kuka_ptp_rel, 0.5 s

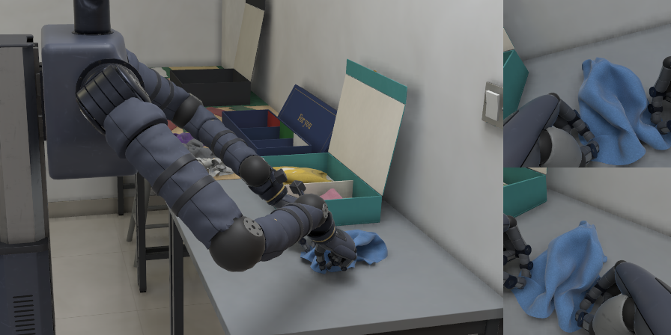R joints 39 37 -65 94 -141 45 -123, 542 -79 814, -9 39 -91, 99 13 -5, 0, tips 17 39 123, 17 54 123, 7 45 63, -11 43 56, -22 42 51. L joints 54 32 -90 98 15 -53 106, 537 28 814, 6 -41 -91, -99 -15 0, 0, tips 18 -40 123, 17 -54 123, 7 -45 63, -10 -43 56, -22 -42 51. Torso joints 742. Base. Camera -38 -1567 1556, 25 92 -31, 97 -25 2

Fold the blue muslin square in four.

R: PTP_REL {A1 1.67, A2 2.04, A3 0.69, A4 3.18, A5 2.18, A6 2.44, A7 0.10}
R: SET_thumb({thumb_x -1.2, thumb_y -5.7, thumb_z 3.2})
R: SET_index({index_x -1.2, index_y 7.0, index_z 3.1})
R: SET_middle({middle_x 0.0, middle_y -1.0, middle_z 2.1})
R: SET_ring({ring_x 0.2, ring_y -1.3, ring_z 1.3})
R: SET_little({little_x 0.6, little_y -1.0, little_z 1.0})
L: PTP_REL {A1 1.69, A2 2.10, A3 1.08, A4 3.61, A5 2.67, A6 -1.94, A7 -1.50}
L: SET_thumb({thumb_x -1.3, thumb_y 6.0, thumb_z 2.7})
L: SET_index({index_x -1.3, index_y -7.1, index_z 3.1})
L: SET_middle({middle_x 0.0, middle_y 0.0, middle_z 2.3})
L: SET_ring({ring_x 0.1, ring_y 0.3, ring_z 2.6})
